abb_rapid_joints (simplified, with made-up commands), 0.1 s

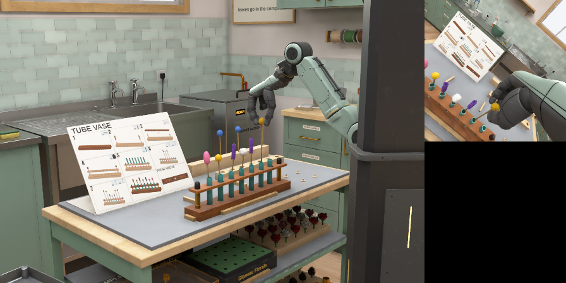R joints -48 -1 140 1 -102 -2, 341 317 277, 2 0 -100, 65 76 1, 16, tips 19 39 149, 30 73 149, 8 75 149, -13 51 69. Torso joints 812. Base. Camera -1382 484 592, 98 0 -22, 0 -100 -1
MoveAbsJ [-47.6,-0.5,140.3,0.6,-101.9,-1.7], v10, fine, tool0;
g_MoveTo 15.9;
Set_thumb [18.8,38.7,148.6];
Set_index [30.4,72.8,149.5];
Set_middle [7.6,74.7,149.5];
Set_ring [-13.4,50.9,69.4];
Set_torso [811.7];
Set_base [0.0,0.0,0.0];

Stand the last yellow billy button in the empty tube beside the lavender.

MoveAbsJ [-47.6,-1.5,138.6,0.6,-99.9,-1.7], v80, fine, tool0;
g_MoveTo 1.4;
Set_thumb [20.1,45.3,146.5];
Set_index [29.8,69.8,148.6];
Set_middle [7.5,71.7,148.5];
Set_ring [-13.4,51.0,69.3];
